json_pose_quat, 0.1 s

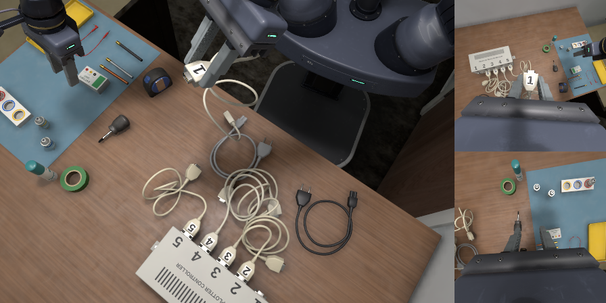R 564 -520 204, 25 -7 -97, -26 -97 0, 39. L 546 -199 398, 48 -33 -81, -54 -84 2, 30. Camera 762 -58 771, -31 -15 -94, -43 90 0
{"right": {"position": [0.564, -0.520, 0.204], "rotation": [0.017, 0.983, -0.129, 0.129], "gripper": 0.039}, "left": {"position": [0.546, -0.199, 0.398], "rotation": [0.097, 0.914, -0.265, 0.293], "gripper": 0.030}}

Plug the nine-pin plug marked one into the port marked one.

{"left": {"position": [0.578, -0.148, 0.422], "rotation": [0.090, 0.916, -0.229, 0.316], "gripper": 0.021}}
